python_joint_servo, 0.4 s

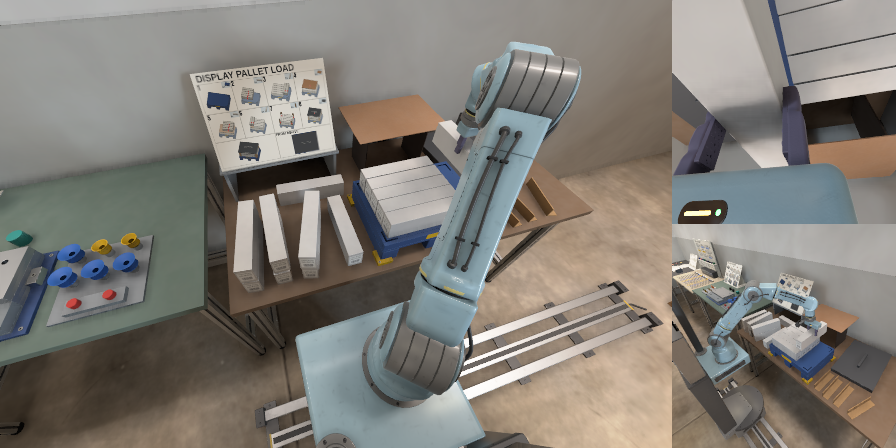R joints 41 40 3 76 -23 76 -61, 516 -381 293, 0 1 -100, 0 100 1, 48. Torso joints 532. Base. Camera 11 163 771, 57 -17 -80, -29 -96 0
arm.servo_j([0.724, 0.689, 0.046, 1.334, -0.396, 1.328, -1.056])
arm.gripper.move(0.048)
torso.move(0.532)
base.move(0.000, 0.000, 0.000)

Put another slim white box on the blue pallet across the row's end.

arm.servo_j([0.745, 0.797, 0.046, 1.374, -0.342, 1.142, -1.009])
arm.gripper.move(0.039)
